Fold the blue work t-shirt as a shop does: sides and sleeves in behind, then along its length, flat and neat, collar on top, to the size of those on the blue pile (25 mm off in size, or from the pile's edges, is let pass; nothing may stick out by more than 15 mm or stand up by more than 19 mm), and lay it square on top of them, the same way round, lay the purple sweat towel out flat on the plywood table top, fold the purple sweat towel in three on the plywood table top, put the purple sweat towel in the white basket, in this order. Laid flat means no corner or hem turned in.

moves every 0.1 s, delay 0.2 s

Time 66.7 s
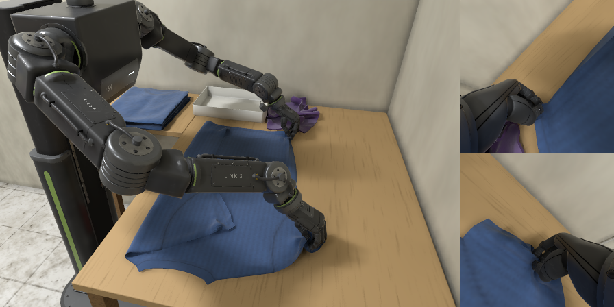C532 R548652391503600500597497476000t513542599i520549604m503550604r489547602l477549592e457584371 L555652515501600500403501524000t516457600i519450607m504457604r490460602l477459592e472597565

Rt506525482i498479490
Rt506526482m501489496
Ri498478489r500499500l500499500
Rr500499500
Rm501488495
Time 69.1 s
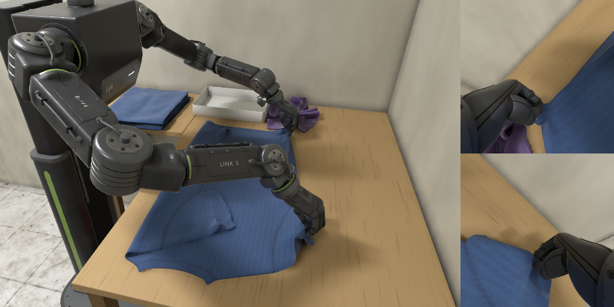C532 R546642391504600499597496476000t512542600i518550605m502549605r489544602l476545592e454580367 L554647515505600499403505524000t516457600i519450607m504457604r490460602l477459592e470596568

Rt507528480
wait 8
R499497499500500499500
R499494499 L499498500500499499500
R498492500 L499497500
R498491500500500499500 L498496500
R497490500500500498500 L498495500500500498500
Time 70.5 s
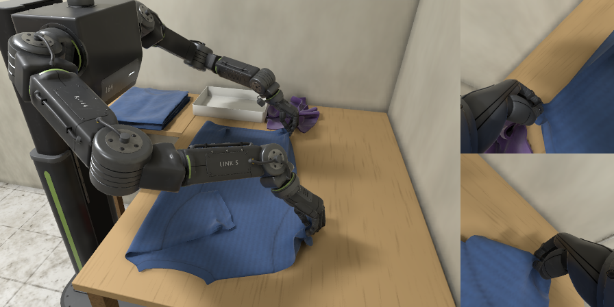C532 R546642391505600499597495476000t512543600i518550605m502550605r489543602l476544592e454580366 L554647515505600499403505524000t516457600i519450607m504457604r490460602l477459592e470596568

R496490500 L498495500
R495489500 L498495500
R495488501499500498500 L497495500499500498500
R494488501 L497495500
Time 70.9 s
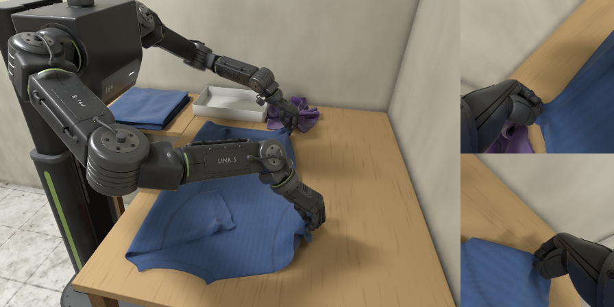C532 R546639391506600499597494476000t512543600i518550605m502550605r489543602l476544592e453579365 L554645515507600499403507524000t516457600i519450607m504457604r490460602l477459592e469596569

R492487501 L496495501499500498500
R490487501500500498500 L495495501
R489487502500500498500e495492492 L495495501500500498500
R488487502500500498500e494493492 L494494501500500498500
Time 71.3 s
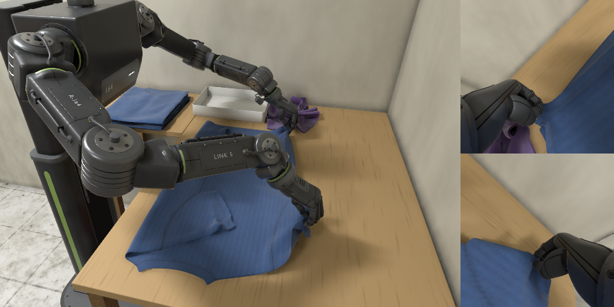C532 R544635392508600498597492476000t512543600i518550605m502550605r489543602l476544592e452578363 L553644515508600498403509524000t516457600i519450607m504457604r490460602l477459592e469595570

R486487503500500498500 L494494501500500498500
R484486503500500498500 L493494501499500498500
R482487504499500498500 L492495501499500498500
R480487504499500498500 L491495501499500498500
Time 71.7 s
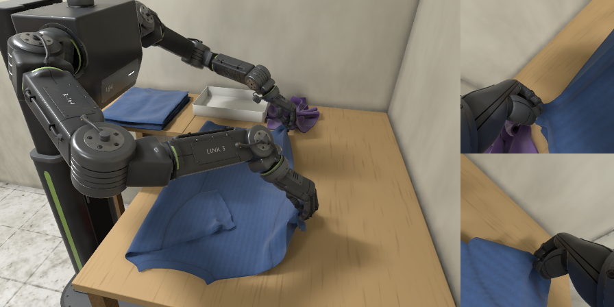C532 R541631392510599497596489476000t512543600i518550605m502550605r489543602l476544592e449576360 L552642516510599498403511524000t516457600i519450607m504457604r490460602l477459592e467594571

R479488505499500498500 L490495502500500497500
R477489505500500498500 L490495502
R475490505500500498500 L489496502500500497500
R473491505500500498500 L489496502
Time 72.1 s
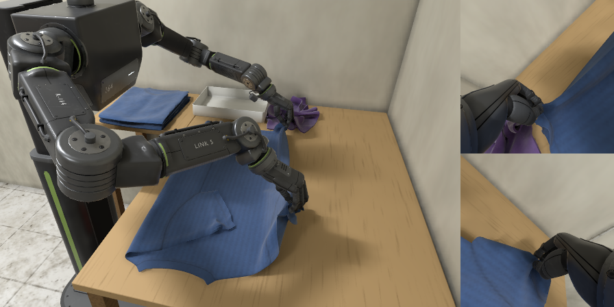C532 R535627394513599496596487476000t512543600i518550605m502550605r489543602l476544592e445575356 L550641516513599497404513524000t516457600i519450607m504457604r490460602l477459592e465593574

R472492506499500498500 L488496502499500498500
R471494506499500497500e486498491 L487497503499500498500
R470495507e486498491 L486498503499500497500
R469497507500500497500e485498491 L486499503
